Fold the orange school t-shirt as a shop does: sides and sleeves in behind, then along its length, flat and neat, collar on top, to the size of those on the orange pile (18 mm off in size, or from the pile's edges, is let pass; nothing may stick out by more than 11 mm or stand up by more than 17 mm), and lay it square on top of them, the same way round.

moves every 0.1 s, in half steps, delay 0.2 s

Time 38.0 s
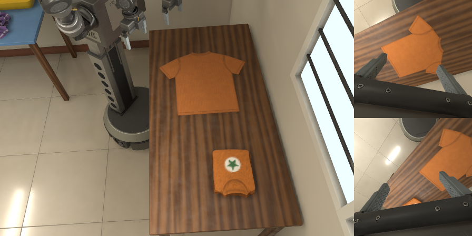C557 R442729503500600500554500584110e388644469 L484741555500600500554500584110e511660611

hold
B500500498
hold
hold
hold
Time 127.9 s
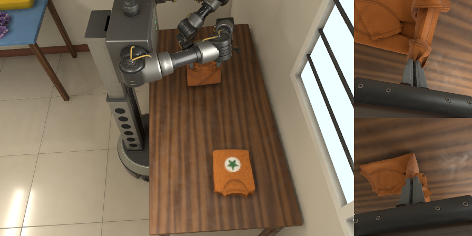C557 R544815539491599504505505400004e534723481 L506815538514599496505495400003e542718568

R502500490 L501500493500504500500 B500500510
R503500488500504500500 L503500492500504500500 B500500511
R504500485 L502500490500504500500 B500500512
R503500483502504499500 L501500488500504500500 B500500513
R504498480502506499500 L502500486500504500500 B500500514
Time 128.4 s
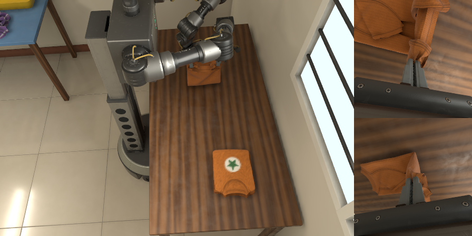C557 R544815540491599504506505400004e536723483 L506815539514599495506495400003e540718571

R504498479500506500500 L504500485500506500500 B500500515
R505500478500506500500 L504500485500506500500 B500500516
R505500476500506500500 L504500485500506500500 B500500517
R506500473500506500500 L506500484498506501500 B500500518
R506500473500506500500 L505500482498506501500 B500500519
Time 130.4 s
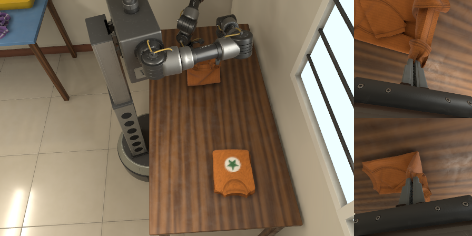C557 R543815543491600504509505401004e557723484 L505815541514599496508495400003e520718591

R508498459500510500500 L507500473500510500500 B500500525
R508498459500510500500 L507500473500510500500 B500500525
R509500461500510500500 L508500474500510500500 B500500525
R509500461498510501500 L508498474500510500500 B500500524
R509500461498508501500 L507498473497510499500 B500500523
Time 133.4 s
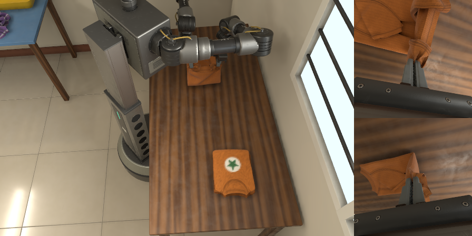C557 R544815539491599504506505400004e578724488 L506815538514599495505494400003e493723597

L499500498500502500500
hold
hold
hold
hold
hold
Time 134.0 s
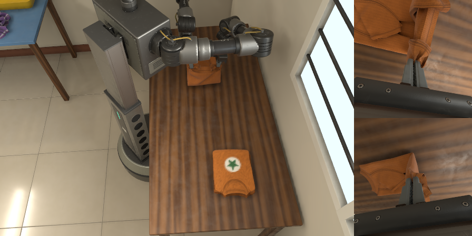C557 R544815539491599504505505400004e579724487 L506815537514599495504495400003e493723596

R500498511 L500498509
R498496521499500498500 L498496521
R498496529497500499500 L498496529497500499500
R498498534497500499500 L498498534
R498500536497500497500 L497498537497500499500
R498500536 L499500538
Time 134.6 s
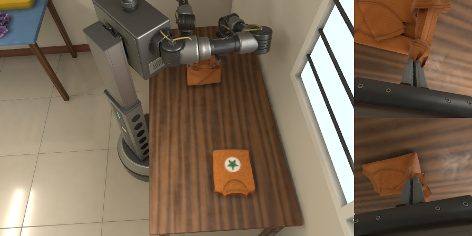C557 R544814543491600503505503400004e578723491 L506814542515599494504494400003e492722600

R497500538497500499500 L498502540497502499500
R497502543497500499500 L499502542497502497500
R499506547497500497500 L496504545
R499508547497500497500 L497508547497500499500
R497510547497500497500 L498512549497500497500
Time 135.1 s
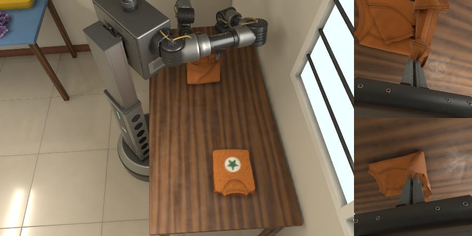C557 R544815553492600500505500400004e576723503 L506815553516598492503491400003e488723612

R498514549497500497500e477490561 L498514549497500497500
R498518549497500497500e473484562 L497516547
R498518549497498497500e472494561 L498518549497500499500
R499520547497498497500 L498522549497500497500
R499524547497500497500 L498526549497502497500
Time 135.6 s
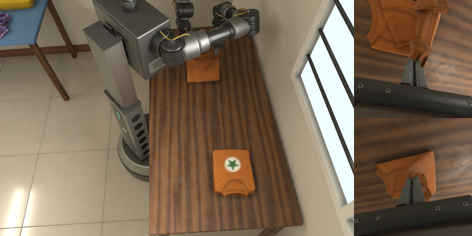C557 R543819567495600496505496400004e570722518 L505818566517598490503489401003e481725626

R498530545497500497500 L496530545497502497500
R499532542495500498500 L500530544497500497500
R500532539495500498500 L498532540495500498500
R499532538497500497500 L497532538
R498534534497500497500 L498534534497500499500
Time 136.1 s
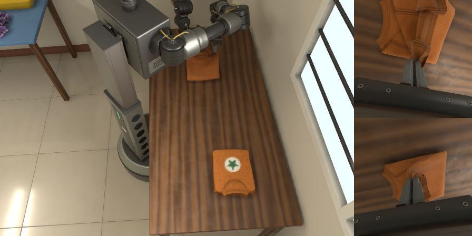C557 R543826579496600491506491401004e561727532 L505826578520597487502486401003e472732638

R501536530497500497500 L501534530497500497500
R499536527497500497500 L499536527
R500534524497500497500 L498536525497500497500
R500534520497500497500 L498534521
R501534517497500497500 L500532520e484518509
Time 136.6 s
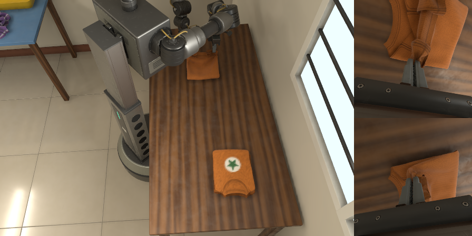C557 R543835587498599488506488401004e551734543 L505835587521596484502483401003e463739645

R499532513497500497500 L499532513497502499500e487518506
R500530511497500497500 L500530511497502497500e485520507
R501528508 L500528509
R500526509498500496500 L499526507
R501524506497500497500 L501522506497500499500
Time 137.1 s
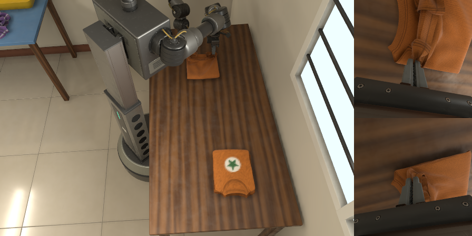C557 R543844591500599484505484401004e541742550 L505844591522596482501481402003e459745648

R500520504 L502518504
L499512503
hold
hold
hold
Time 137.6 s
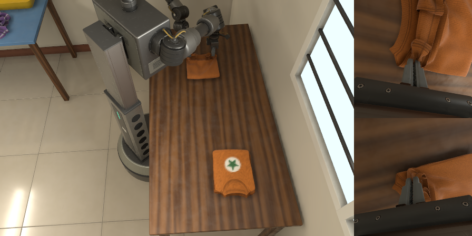C557 R543849593501598483505483402004e534747553 L505849592523595480501480402003e457749648

R500500500
R500500500500500500512 L500500500500500500513
hold
hold
hold
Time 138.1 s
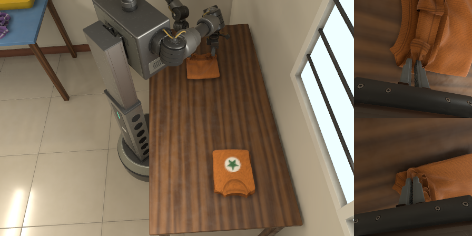C557 R543849593501599483505483402005e534747553 L505849592523595481501480402015e457749648

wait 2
R498500501
R500500504 L500498504
R500498509503500501500 L500496509504500498500
R498492516509500500500 L498490516508498499500
R500484515509500500500 L498486516509498500500
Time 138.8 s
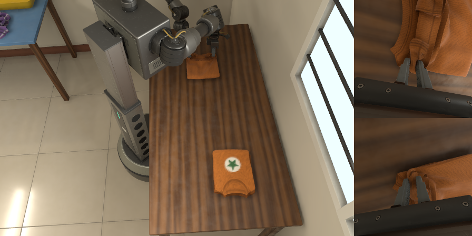C557 R543849593501599483505483402016e534747554 L505849593523595481501480402016e457749648

R501480508506500499500 L500482509
R498480501 L499480498503500501500
R498480496503500501500 L500480496503500501500
R500480489503500501500 L501480488504498500500
R501480482504500500500 L503480481507498501500
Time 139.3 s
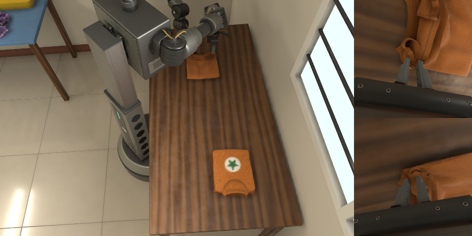C557 R543845596501599488505488401016e538744552 L505844595523596486502485401016e458745648

R500482476504500500500 L504482474507498501500
R501488469507500501500 L505486467509498500500
R500494465507500501500 L503494463509498500497
R499496463507500501500 L504498461509498500500
R499498463507500501496 L503500462509498500500
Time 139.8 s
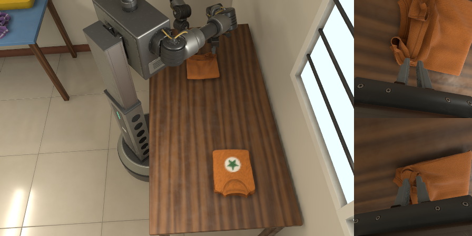C557 R543840589501600493505493400016e549739544 L505840589523597493503492400016e464742644

R500502465507500501500 L503504463509498500500
R499506470504500500494 L503506468507498501496
R499508474503500501500 L501508473
R500508480503500501491 L500508480503500501492
R500508485 L501508487
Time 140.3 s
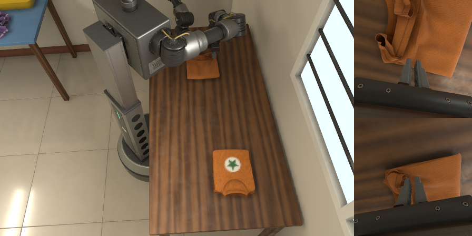C557 R543841580500600499505499400009e559739533 L506841579523597500505499400008e474744632

R500506491 L500504491502500499500
L500502496
hold
hold
hold
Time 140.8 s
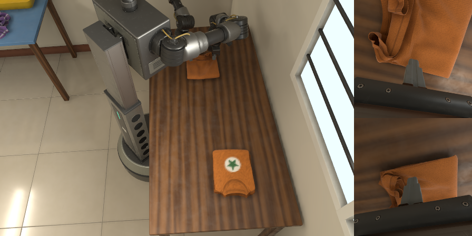C557 R543842578500600500505500400000e561740530 L507842577523597501505500400000e476745628

R498514501 L499512503
R497526503 L500526504
R496530506 L501530506
R497524508 L501524508
R497522508 L500520509
R496518511501500502500 L500516511
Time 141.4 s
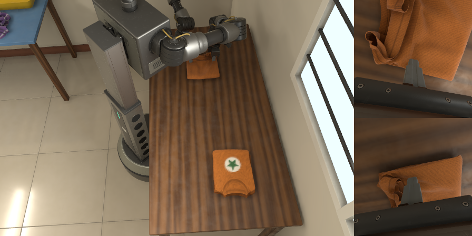C557 R543846578500600500505500400000e559743531 L507846577522597501505500400000e475748628

R498512514 L501512513e496500506
R498508516499500503500 L500508515
R497506519501500502500 L500504520
R497504523 L498502525502500499500
R498500525502500499500 L498500525
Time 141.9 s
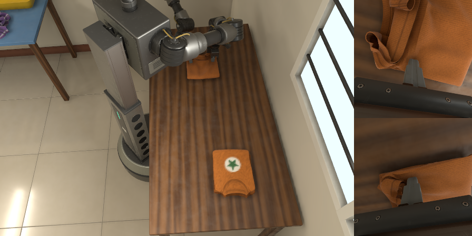C557 R542851582498600500505500400000e556746534 L507851581523597501505500400000e474750630

R498500525502500499500 L498500525503500501500
R498500525 L498500525
R498500525503500501500 L498502525503498501500
R499500522504500500500 L498502525
R499502522 L499502522502500499500
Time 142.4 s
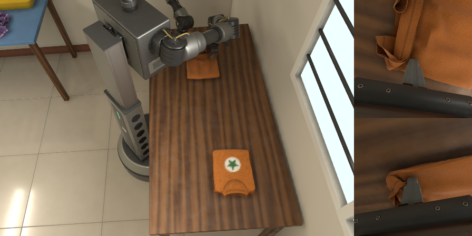C557 R541852588498600501505501400000e552747538 L506851587522597503505502400000e471749633

R498502521 L499500522
R497500519502500499500 L498500521502500499500
R499500518 L497500519
R499500518503500501500 L498500516503500501500
R499502513 L500500515
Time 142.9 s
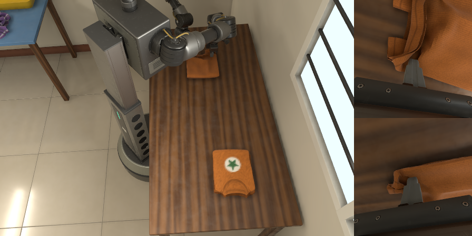C557 R541852594498600503505503400000e549748541 L506851594523597505506503400000e469748637

R499502512 L502500514
R499500512 L499500513
R500500511502500499500 L499500512
R500500504
hold
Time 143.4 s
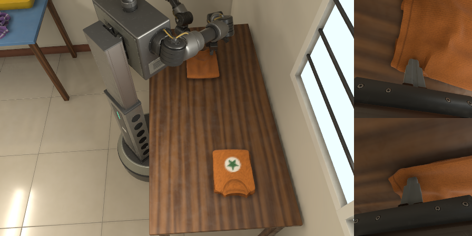C557 R541852598497600504505505400000e546749544 L506851597522597506506505400000e467748639

hold
hold
hold
R499496503 L499496503
R500490504 L500492504
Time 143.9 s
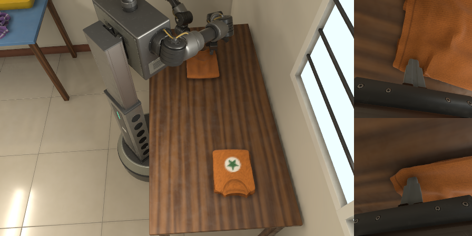C557 R541852598498600505505505400000e546749544 L506851598522597506506505400000e467747639

R500486504 L500488504
R499486503 L499486503
R501482502 L498482501
R500480500498500501510 L497480497500500500510
R500476496 L499478494
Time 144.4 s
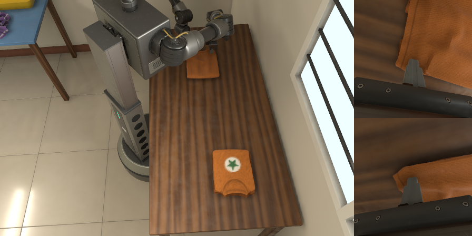C557 R541849599498600505505505400000e546747544 L506849599522597506506505400000e467746640

R500474491498500501513 L500476491498500501513
R502472484 L500474485
R502472479498500501500 L497472479498500501500
R503472472 L498472472499500503500
R502474471498500501500 L499474470
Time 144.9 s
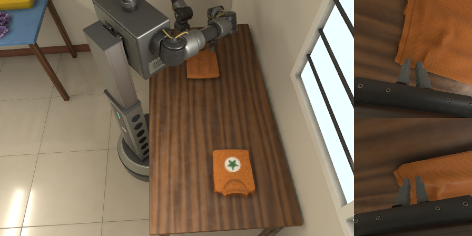C557 R541843597497600504505504400013e550743542 L505842597522597505506504400013e468742641

R502484479 L499484478498500501500
R500494491498500501503 L499494492498500501503
R498500501
hold
hold
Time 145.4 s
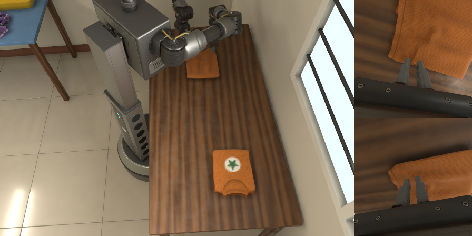C557 R542838592497600503505503400013e555739538 L505838592521598504506502400016e471739638

hold
hold
R502490479 L500490480500500500503
R502480460498500501504 L500482461498502501504e525484473
R504478446 L501480445
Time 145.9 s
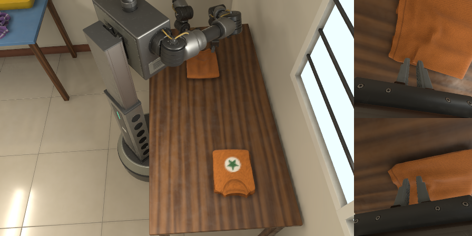C557 R541838592497600502505503400016e554739538 L505838591521598504506502400016e471739638

R506482440498500501507e534480458 L501482438499500503503
R504488437496500502500 L499488435
R502492436 L499494435498500501500
R502498436 L499500435
R504500435499500503505 L502500436499500503505
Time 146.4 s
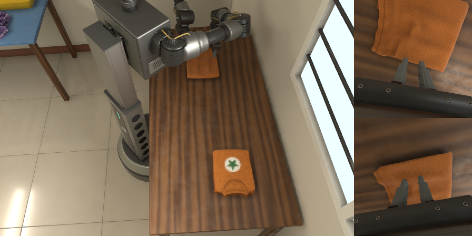C557 R542834577496600501505501400023e563735528 L505833576520598502505501400023e479736628

R504504435 L502504436
R504508437 L502506436499500503500
R503510444498500501500 L500508441
R502510451 L500508452
R500506471 L500506471
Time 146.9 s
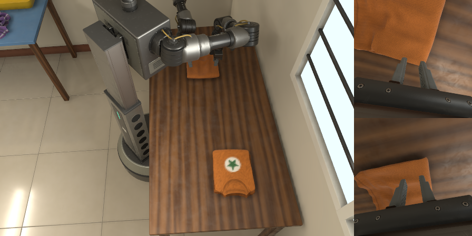C557 R543834561495600500505501400028e571735514 L505834560518598501505500400028e486739614

R500502489500500500503 L500502489500500500503
hold
hold
hold
L500500500500500500503
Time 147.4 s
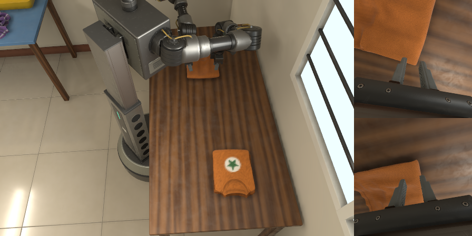C557 R544836554495600500505500400031e573736508 L506836554518598501506500400028e488741607

L500500500500500500503
L500500500500500500503
hold
hold
hold
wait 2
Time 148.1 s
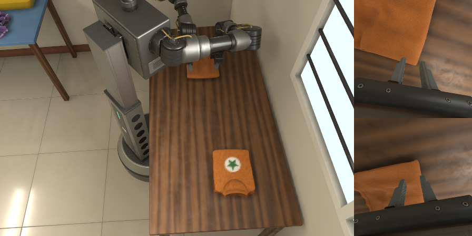C557 R544836554495600500505500400031e573736508 L506836554518598501505500400031e488741607

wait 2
R499506498 L499506498
R498512496501500502503 L500514496500500500503
R498518495 L499518494
R498520495 L500520496503500501500
R498524495503500501500e500510496 L500522496
R498526495e501510493 L499524494502500499500
